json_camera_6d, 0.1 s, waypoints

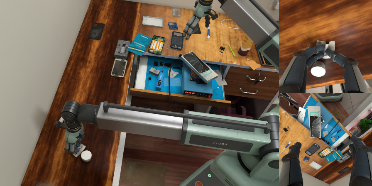R 273 -299 1349, -9 64 76, -77 44 -46, 126, tips 0 -75 146, 12 74 147, -12 74 147. L -263 224 1188, -9 65 75, 43 -65 62, 2, tips 0 9 142, 12 -11 144, -12 -10 144. Camera 1086, 9 -64 -76
{"right": {"position": [0.273, -0.299, 1.349], "rotation": [0.633, 0.627, -0.453, -0.769, 0.442, -0.462], "gripper": 0.126, "thumb": [0.000, -0.075, 0.146], "index": [0.012, 0.074, 0.147], "middle": [-0.012, 0.074, 0.147]}, "left": {"position": [-0.263, 0.224, 1.188], "rotation": [-0.896, -0.385, 0.223, 0.435, -0.653, 0.621], "gripper": 0.002, "thumb": [0.000, 0.009, 0.142], "index": [0.012, -0.011, 0.144], "middle": [-0.012, -0.010, 0.144]}}

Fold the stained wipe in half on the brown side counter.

{"right": {"position": [0.273, -0.299, 1.349], "rotation": [0.633, 0.627, -0.454, -0.769, 0.442, -0.462], "gripper": 0.126, "thumb": [0.000, -0.075, 0.146], "index": [0.012, 0.074, 0.147], "middle": [-0.012, 0.074, 0.147]}, "left": {"position": [-0.263, 0.224, 1.189], "rotation": [-0.889, -0.394, 0.234, 0.449, -0.648, 0.615], "gripper": 0.000, "thumb": [0.000, 0.005, 0.141], "index": [0.012, -0.007, 0.143], "middle": [-0.012, -0.007, 0.143]}}
